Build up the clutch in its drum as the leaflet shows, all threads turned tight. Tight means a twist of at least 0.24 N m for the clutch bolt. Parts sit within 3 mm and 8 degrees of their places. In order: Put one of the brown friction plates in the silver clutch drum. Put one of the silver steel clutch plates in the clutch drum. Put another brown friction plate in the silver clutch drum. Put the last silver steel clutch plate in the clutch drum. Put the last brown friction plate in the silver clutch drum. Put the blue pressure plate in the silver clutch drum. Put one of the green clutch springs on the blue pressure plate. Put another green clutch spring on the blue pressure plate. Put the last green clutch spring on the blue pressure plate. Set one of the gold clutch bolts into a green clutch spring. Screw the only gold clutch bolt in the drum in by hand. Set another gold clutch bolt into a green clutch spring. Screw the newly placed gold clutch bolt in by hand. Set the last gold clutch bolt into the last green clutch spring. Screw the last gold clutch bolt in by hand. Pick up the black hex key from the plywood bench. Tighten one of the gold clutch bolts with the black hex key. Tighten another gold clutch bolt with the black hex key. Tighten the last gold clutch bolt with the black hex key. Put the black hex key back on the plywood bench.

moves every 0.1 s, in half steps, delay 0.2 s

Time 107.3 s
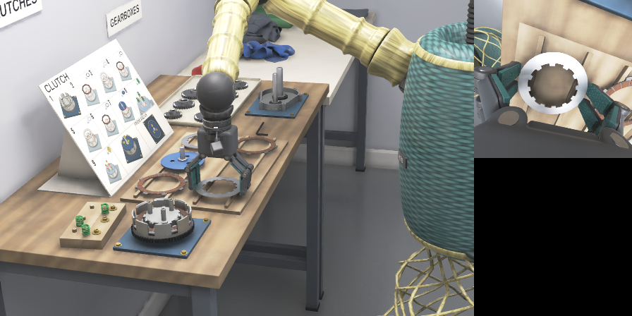C523 R485689661500600500404500529109e509595774

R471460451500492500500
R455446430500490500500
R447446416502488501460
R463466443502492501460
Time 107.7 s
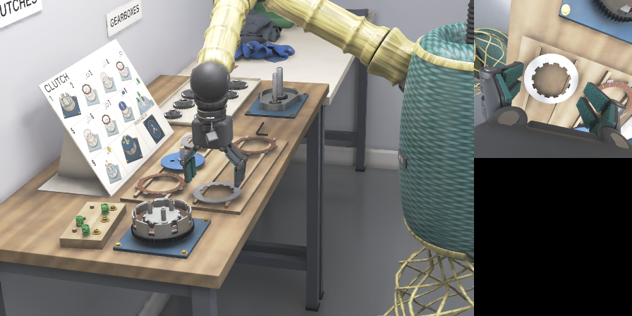C523 R482681656500600500403500526099e508592769

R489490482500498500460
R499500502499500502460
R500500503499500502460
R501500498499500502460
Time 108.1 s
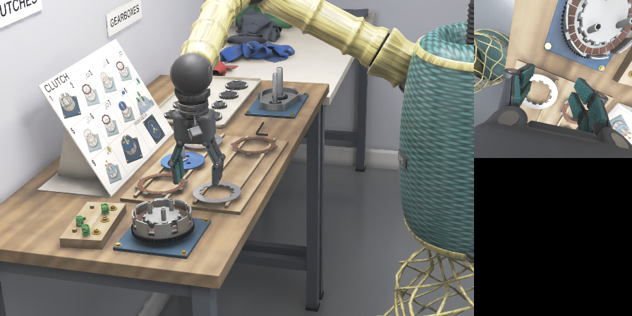C523 R474674644501600501402501520074e506591757

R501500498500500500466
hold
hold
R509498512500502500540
